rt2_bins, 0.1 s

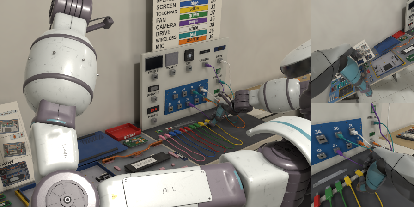R 942 -475 7, 46 35 -82, 63 -78 1, 19, tips 24 30 134, 25 86 135, 9 54 93. L 609 461 482, 0 0 -100, -100 0 0, 119, tips 21 14 152, 30 -130 154, 6 -130 154. Base. Camera -397 959 887, 72 -58 -38, -63 -78 1

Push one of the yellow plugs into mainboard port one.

0 127 121 128 128 128 126 213 128 128 128 128 128 128 128 128 128 128 128 128 128 128 128 0 128 128 128 128 128 128 128 128 128 128 128 128
